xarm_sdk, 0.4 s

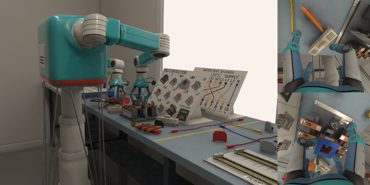R 395 26 102, 0 0 -100, -95 32 0, 54, tips 0 -25 123, 76 0 121, 0 42 123, -76 0 122. L 318 196 83, -10 -23 -97, 88 -47 1, 70, tips 0 29 123, 76 0 122, 0 -55 123, -76 0 122. Base. Camera -297 -1329 381, 44 88 -15, 89 -45 0
right.set_servo_cartesian([395.5, 25.9, 101.7, 179.9, -0.1, -108.8])
right.set_gripper_position(363)
right.move_thumb(0.0, -25.4, 122.7)
right.move_index(76.2, 0.0, 121.2)
right.move_middle(0.0, 41.8, 122.7)
right.move_ring(-75.9, 0.0, 121.7)
left.set_servo_cartesian([317.5, 196.4, 83.5, 179.2, 14.3, 62.0])
left.set_gripper_position(472)
left.move_thumb(0.0, 28.5, 122.7)
left.move_index(75.7, 0.0, 121.5)
left.move_middle(0.0, -54.9, 123.4)
left.move_ring(-75.7, 0.0, 121.5)
base.move(0.0, 0.0, 0.0)

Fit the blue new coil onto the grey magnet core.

right.set_servo_cartesian([394.8, 26.1, 94.3, 179.9, 0.4, -109.3])
right.set_gripper_position(264)
right.move_thumb(0.0, -11.8, 117.3)
right.move_index(75.8, 0.0, 121.4)
right.move_middle(0.0, 21.1, 117.9)
right.move_ring(-76.1, 0.0, 121.7)
left.set_servo_cartesian([317.3, 196.3, 83.6, 179.2, 14.3, 62.0])
left.set_gripper_position(474)
left.move_thumb(0.0, 28.4, 122.7)
left.move_index(76.1, 0.0, 121.4)
left.move_middle(0.0, -55.1, 123.6)
left.move_ring(-76.1, 0.0, 121.4)
